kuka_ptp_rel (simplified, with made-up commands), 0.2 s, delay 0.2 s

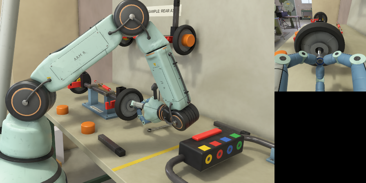R joints 31 35 111 60 99 -43, 361 8 103, -1 99 -15, 87 -6 -49, 15, tips 0 -16 133, 14 8 133, -13 7 133. Torso joints 157. Base. Camera -215 -772 422, 57 78 -25, 81 -59 2

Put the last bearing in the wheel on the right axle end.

GRIP(0.7)
